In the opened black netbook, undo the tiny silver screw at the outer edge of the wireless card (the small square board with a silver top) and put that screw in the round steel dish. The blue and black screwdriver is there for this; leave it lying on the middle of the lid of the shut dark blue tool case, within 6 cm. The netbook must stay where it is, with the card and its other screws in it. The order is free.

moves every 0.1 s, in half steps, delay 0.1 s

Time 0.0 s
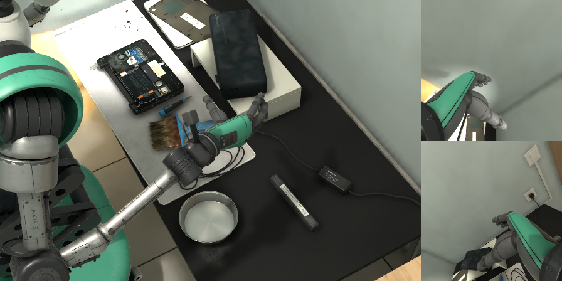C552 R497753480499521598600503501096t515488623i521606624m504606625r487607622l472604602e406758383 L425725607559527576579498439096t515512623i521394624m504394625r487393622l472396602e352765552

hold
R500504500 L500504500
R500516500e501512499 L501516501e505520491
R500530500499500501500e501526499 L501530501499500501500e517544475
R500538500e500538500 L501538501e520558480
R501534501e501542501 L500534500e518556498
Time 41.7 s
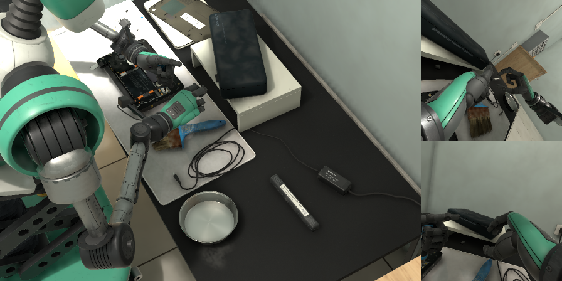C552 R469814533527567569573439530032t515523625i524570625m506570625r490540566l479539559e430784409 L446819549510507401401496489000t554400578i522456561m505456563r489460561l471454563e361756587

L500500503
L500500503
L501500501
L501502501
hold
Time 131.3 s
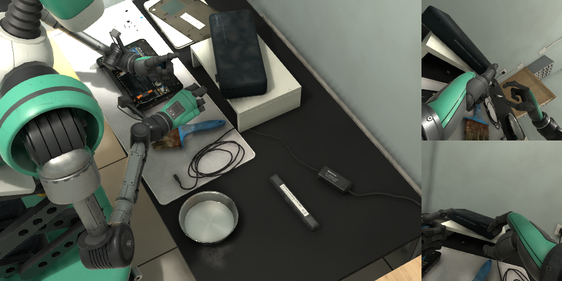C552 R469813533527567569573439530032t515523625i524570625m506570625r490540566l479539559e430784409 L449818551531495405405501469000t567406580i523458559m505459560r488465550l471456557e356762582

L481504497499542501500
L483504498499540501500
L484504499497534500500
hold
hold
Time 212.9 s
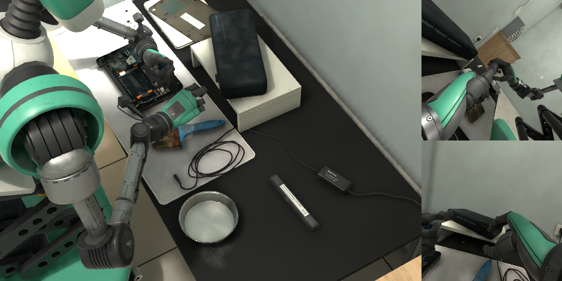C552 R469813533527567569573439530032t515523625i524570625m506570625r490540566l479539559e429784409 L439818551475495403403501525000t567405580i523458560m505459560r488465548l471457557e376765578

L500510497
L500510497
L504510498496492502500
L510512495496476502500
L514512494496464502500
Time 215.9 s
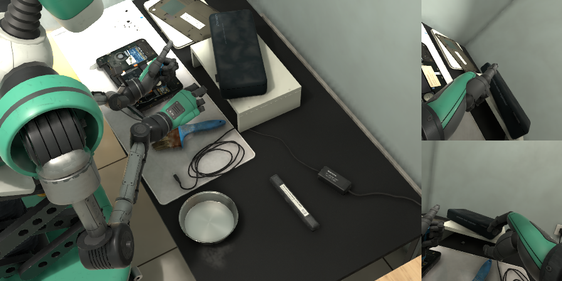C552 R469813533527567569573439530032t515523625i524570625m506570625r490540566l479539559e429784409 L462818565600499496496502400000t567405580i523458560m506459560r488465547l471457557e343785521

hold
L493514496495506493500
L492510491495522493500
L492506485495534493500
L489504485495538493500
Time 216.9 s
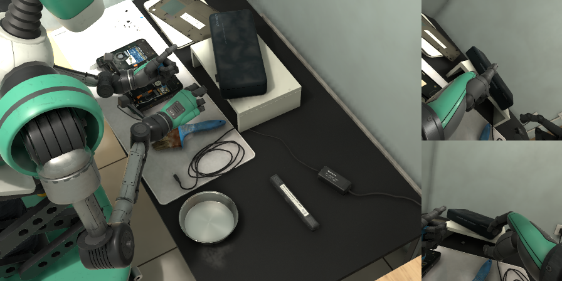C552 R469813533527567569573439530032t515523625i524570625m506570625r490540566l479539559e429784409 L459818557585496448448501415000t567405580i523458560m505459560r488465547l471457556e337776556

L486504485497542500500
L487504488496542499500
L485504489496542499500
L482504487499542499500
L482504490499542499500
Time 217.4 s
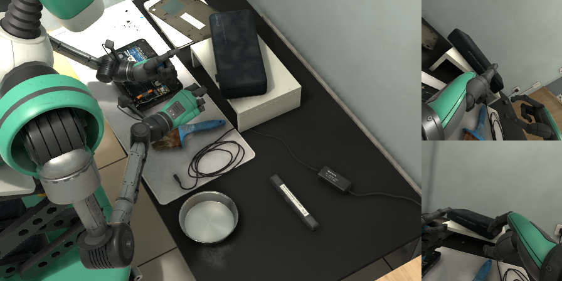C552 R469813533527567569573439530032t515523625i524570625m506570625r490540566l479539559e429784409 L454818553560497420420501440000t567405580i523458560m505459560r488465547l471457556e344767574

L484502494496540499500
L484502494496540499500
L481504491499542499500
L481504494499542499500
L483502495497542500500
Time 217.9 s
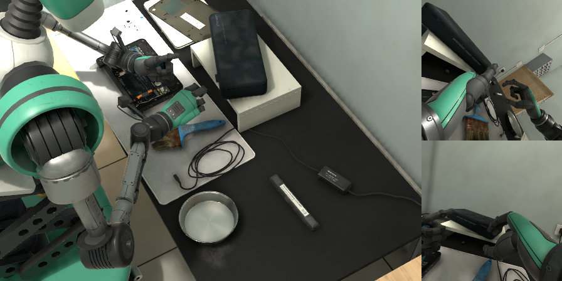C552 R469813533527567569573439530032t515523625i524570625m506570625r490540566l479539559e429784409 L448818551528496404404501472000t567405580i523458560m505459560r488465547l471457557e355764580

L483502498497542500500
L481504497499542499500
L481504497499542499500
L483502501497542500500
L482502502497542500500
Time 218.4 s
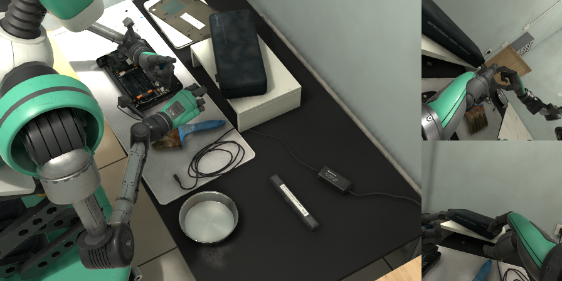C552 R469813533527567569573439530032t515523625i524570625m506570625r490540566l479539559e429784409 L442818551491496400400501509000t567405580i523458560m505459560r488465547l471457557e368764580

L485502502497536500500
hold
hold
hold
hold
Le510498501
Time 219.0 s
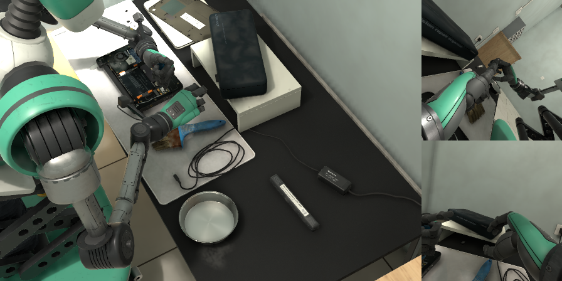C552 R469813533527567569573439530032t515523625i524570625m506570625r490540566l479539559e429784409 L439818551475496403403501525000t566405580i523458560m505459560r488465547l471457557e376764579

Le516492506
L501502499e519488509
L503502497e520488507
Le520488505
Le521490503
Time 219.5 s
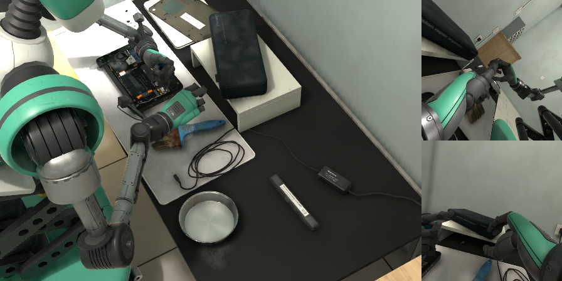C552 R469813533527567569573439530032t515523625i524570625m506570625r490540566l479539559e429784409 L439818551475496403403500525000t566405580i523458560m505459560r488465547l471457557e379761581

L500502497e521490503
Le520492502
hold
hold
hold
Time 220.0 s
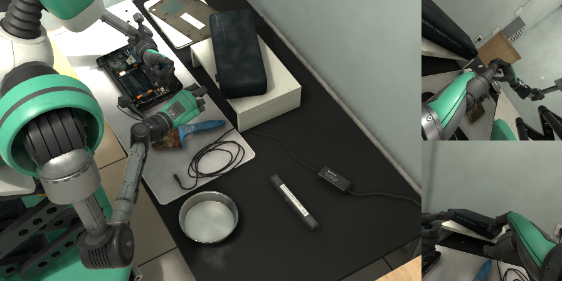C552 R469814533527567569573439530032t515523625i524570625m506570625r490540566l479539559e429784409 L439818551475496403403501525000t566405580i523458560m505459560r488465547l471457557e382758583

L501504499
L500508497
L500510497
hold
L503510497496494502500
L508510497494478500500
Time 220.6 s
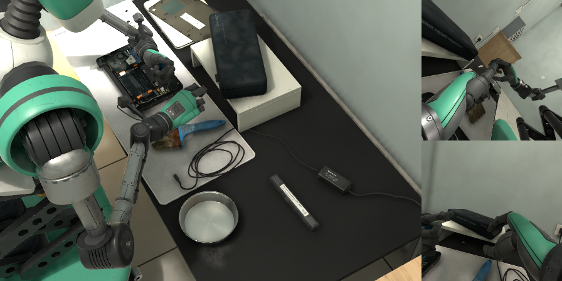C552 R469813533527567569573439530032t515523625i524570625m506570625r490540566l479539559e429784409 L439818551476497403403501524000t567405580i523458560m506459560r488465547l471457557e382758583

L514510496494464500500
L515510495494460500500
L518510498493458502500
L518510500493458502500
L517510502493458502500
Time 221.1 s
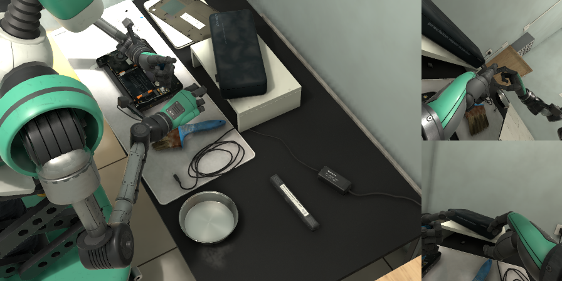C552 R469813533527567569573439530032t515523625i524570625m506570625r490540566l479539559e429784409 L445819550507497400400501493000t567405580i523458560m506459560r488465547l471457557e369756586

L516512501494458500500
L517512502494458500500
L516512503494458500500
L515512508493456499500
L515512508493456499500
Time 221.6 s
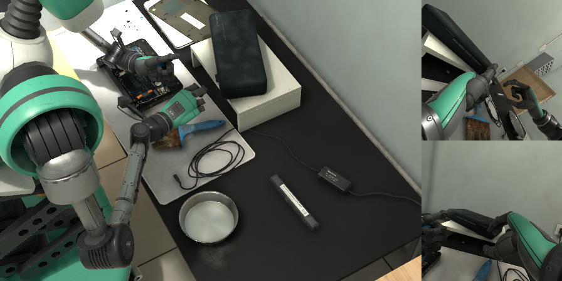C552 R469813533527567569573439530032t515523625i524570625m506570625r490540566l479539559e429784409 L451819551542498409409502458000t567405580i523458560m506459560r488465547l471457557e358757586

L513514509493456499500
L513514509493458499500
L512514511493458499500
L513516512493456499500
L512516513493456499500
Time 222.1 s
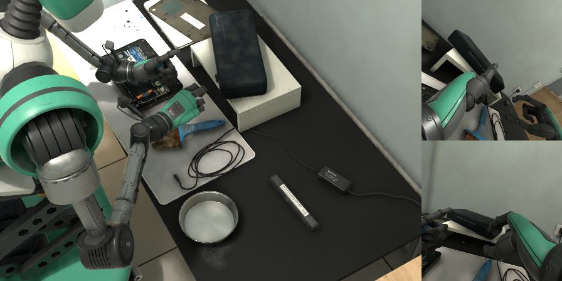C552 R469813533527567569573439530032t515523625i524570625m506570625r490540566l479539559e429784409 L456819555572498431431502428000t567405580i523458560m506459560r488465547l471457557e351762581

L508516512494456497500
L506514514493456496500
L505516515493456496500
L504516514494458495500
L502516515494458495500
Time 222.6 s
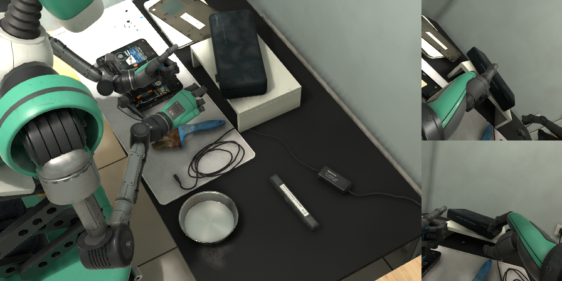C552 R469813533527567569573439530032t515523625i524570625m506570625r490540566l479539559e429784409 L460819560593499462462502407000t567405580i523458560m506459560r488465547l471457557e347770572

L501516517494456495500
L501516517494456495500
L499516513494464495500
L499518507496478496500
hold
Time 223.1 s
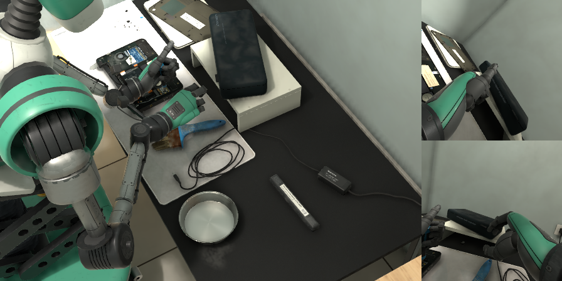C552 R469813533527567569573439530032t515523625i524570625m506570625r490540566l479539559e429784409 L462819565600499494494502400000t567405580i523458560m506459560r488465547l471457557e348777562

L494516500495496493500
hold
hold
L496514496495506493500
L494508489495522493500
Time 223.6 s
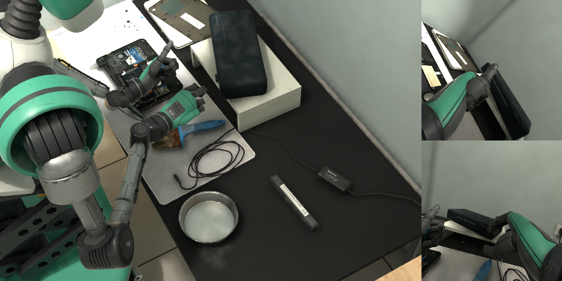C552 R469813533527567569573439530032t515523625i524570625m506570625r490540566l479539559e429784409 L462819565600499494494501400000t567405580i523458560m506459560r488465547l471457557e347776562

L492506482497534492500
L490504481497538492500
L490504481497540495500
L492504482497540497500
L491504484497540497500
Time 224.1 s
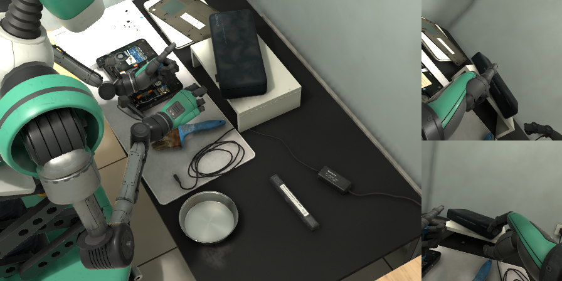C552 R469813533527567569573439530032t515523625i524570625m506570625r490540566l479539559e429784409 L460818560592497461461501408000t567405580i523458560m505459560r488465547l471457557e346769573

L489504482497540497500
L486502482497542497500
L485504484497542497500
L486504485497542497500
L487504488497542500500
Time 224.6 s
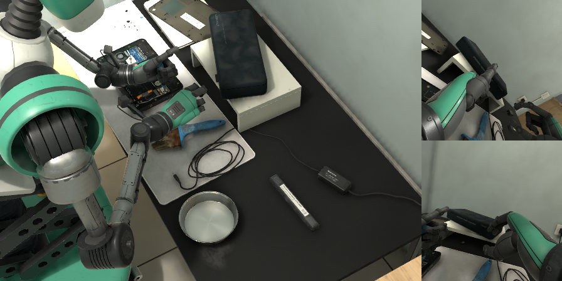C552 R469813533527567569573439530032t515523625i524570625m506570625r490540566l479539559e429784409 L456818555571496430430501428000t567405580i523458560m505459560r488465547l471457556e350762581

L484504488497542500500
L484504488499540499500
L485504489499540499500
L484502491497542500500
L483502492497542500500
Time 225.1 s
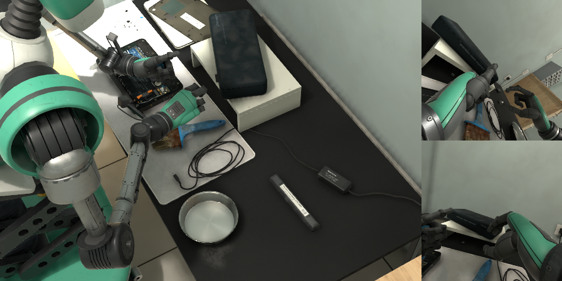C552 R469813533527567569573439530032t515523625i524570625m506570625r490540566l479539559e429784409 L451818551542496409409501458000t567405580i523458560m505459560r488465547l471457557e358758585

L483504492499542499500
L481504494499542499500
L481502497497542500500
L483504498497542500500
L484504499497542500500
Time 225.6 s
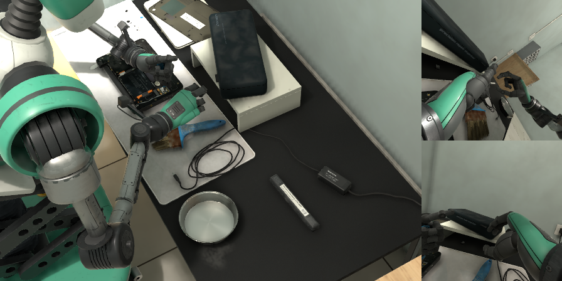C552 R469813533527567569573439530032t515523625i524570625m506570625r490540566l479539559e429784409 L444818551506496400400501494000t567405580i523458560m505459560r488465547l471457557e368758585

L482502500497542500500
L483502501497542500500
L484504499499536499500
L490504499499520499500
hold
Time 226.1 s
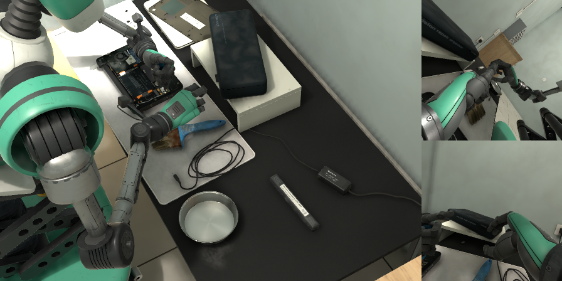C552 R469813533527567569573439530032t515523625i524570625m506570625r490540566l479539559e429784409 L439818551476496403403501524000t567405580i523458560m505459560r488465547l471457557e380759582

hold
hold
L500504497
L501508499
L501510499
L500510497l500499498
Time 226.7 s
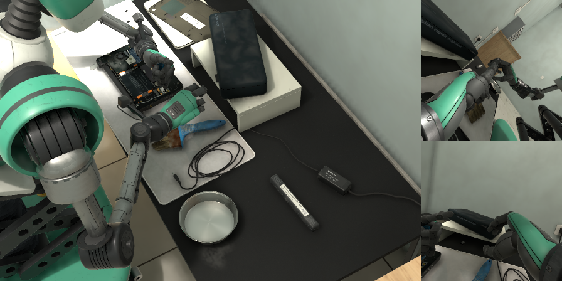C552 R469813533527567569573439530032t515523625i524570625m506570625r490540566l479539559e429784409 L439818551475497403403501525000t567405580i523458560m506459560r488465547l471457557e381760582

L503510497496492502500
L510512495496478502500
L514510496493466502500
L515510498493460502500
L517510499493458502500
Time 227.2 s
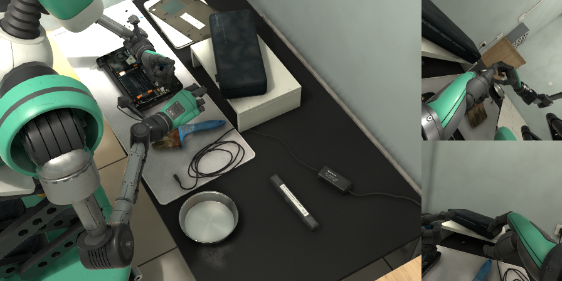C552 R469813533527567569573439530032t515523625i524570625m506570625r490540566l479539559e429784409 L442819551492497400400501508000t567405580i523458560m506459560r488465547l471457556e372758584

L517512499494458500500
L517512502494458500500
L519512503493456502500
L520512505493456502500
L516514503494458500500
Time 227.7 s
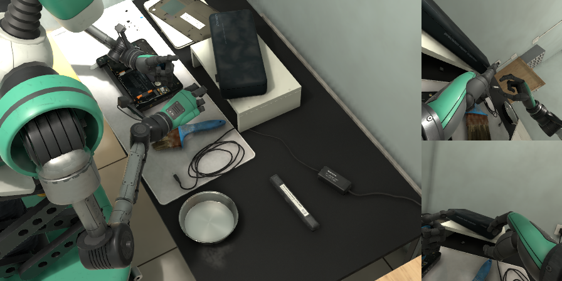C552 R469813533527567569573439530032t515523625i524570625m506570625r490540566l479539559e429784409 L449819551529498404404501471000t567405580i523458560m506459560r488465547l471457556e360758585

L515512508493458499500
L513512509493456499500
L515514511493456499500
L512514511493458499500
L510514509494458497500
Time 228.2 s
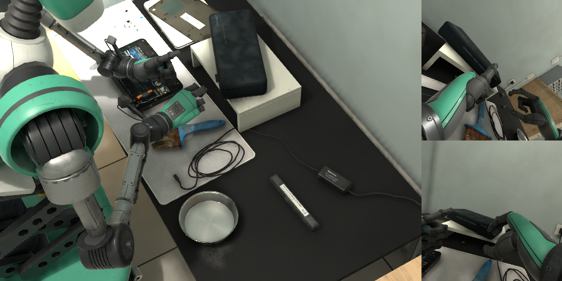C552 R469813533527567569573439530032t515523625i524570625m506570625r490540566l479539559e429784409 L455819553562498421421501438000t567405580i523458560m506459560r488465547l471457556e351762581

L511514512494456497500
L509516514494456497500
L509516514494456497500
L508516515494456497500
L504514517493456496500
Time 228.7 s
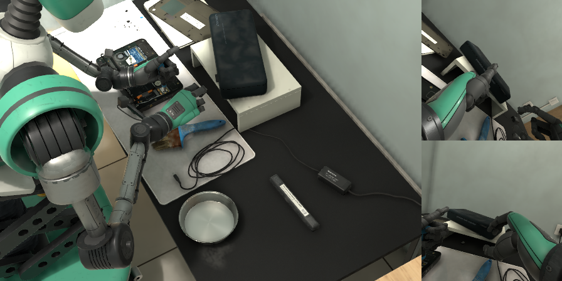C552 R469813533527567569573439530032t515523625i524570625m506570625r490540566l479539559e429784409 L459819558586498449449502414000t567405580i523458560m506459560r488465547l471457556e344769571

L504516517493458496500
L502516518494456495500
L502518515496456496500
L499516516496456496500
L498516514494464495500
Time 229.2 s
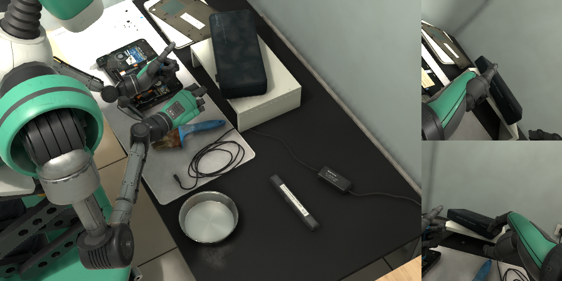C552 R469813533527567569573439530032t515523625i524570625m506570625r490540566l479539559e429784409 L462819563599499484484502401000t567405580i523458560m506459560r488465547l471457556e343778556

L496516507495480493500
L494516500
L496516499497496495500
hold
hold
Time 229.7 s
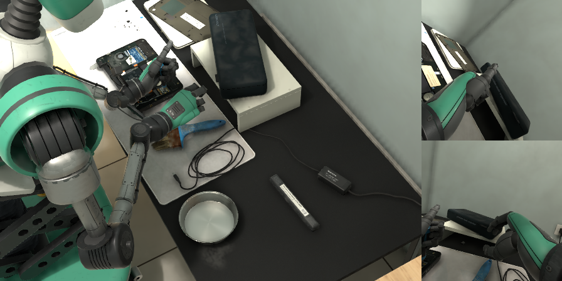C552 R469813533527567569573439530032t515523625i524570625m506570625r490540566l479539559e429784409 L462819565600499495495502400000t567405580i523458560m506459560r488465547l471457556e344780553

L493514496495506493500
L492508491495520493500
L492506485495534493500
L492504482497538495500
L491504484496540496500
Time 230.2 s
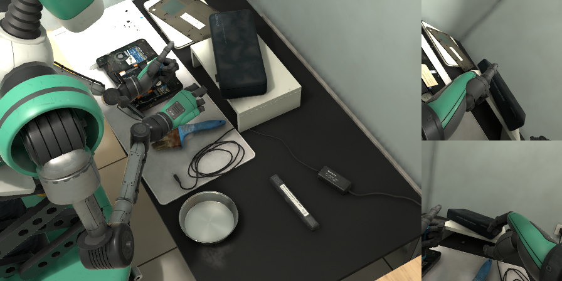C552 R469814533527567569573439530032t515523625i524570625m506570625r490540566l479539559e429784409 L461818562598498478478501402000t567405580i523458560m505459560r488465547l471457556e342775561

L491502484496540496500
L491504484497540497500
L489504485497540497500
L486504482499542499500
L486504482499542499500
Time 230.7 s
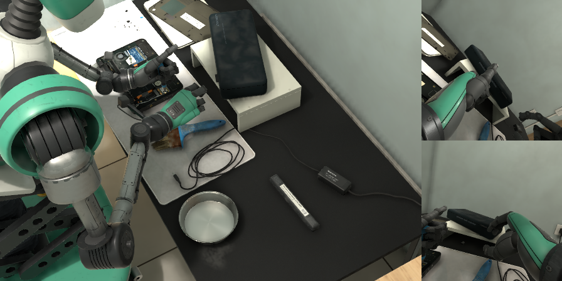C552 R469813533527567569573439530032t515523625i524570625m506570625r490540566l479539559e429784409 L458818557583496445445501417000t567405580i523458560m505459560r488465547l471457556e345767574

L486504485499542499500
L487504488497540500500
L485504489497540500500
L485504489497542500500
L481502491497542497500
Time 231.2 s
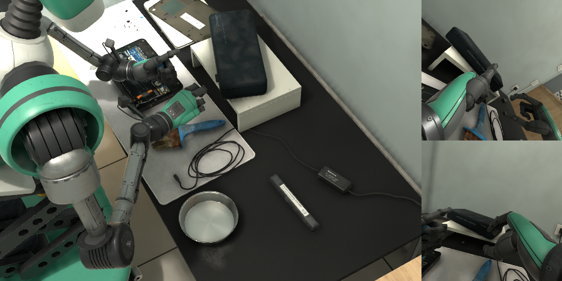C552 R469813533527567569573439530032t515523625i524570625m506570625r490540566l479539559e429784409 L454818553558496418418501442000t567405580i523458560m505459560r488465547l471457556e352761582

L480502493497542497500
L483504492499542499500
L484504494497542500500
L483502495497542500500
L481504497499542499500
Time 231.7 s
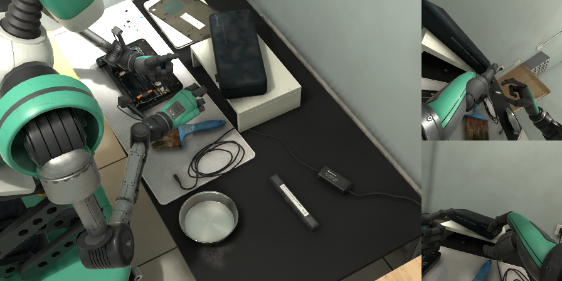C552 R469813533527567569573439530032t515523625i524570625m506570625r490540566l479539559e429784409 L447818551524495403403501476000t567405580i523458560m505459560r488465547l471457556e362759585

L481504497499542499500
L482502500497542500500
L483502501497542500500
L483504501499542499500
L483504501499536499500
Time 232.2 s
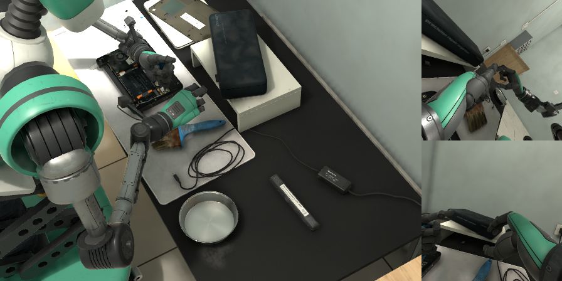C552 R469813533527567569573439530032t515523625i524570625m506570625r490540566l479539559e429784409 L441818551487495401401501513000t567405580i523458560m505459560r488465547l471457556e375760582

L492502500
L499502499
L500502500497502500500
hold
L500502497
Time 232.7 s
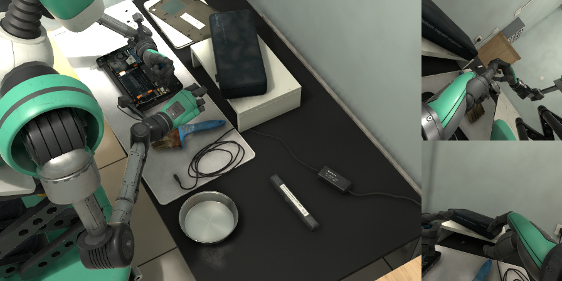C552 R469813533527567569573439530032t515523625i524570625m506570625r490540566l479539559e429784409 L439818552475495403403501525000t567405580i523458560m505459560r488465547l471457556e379761581

L500504497
L500508497
L500510497
hold
L505512497497492503500
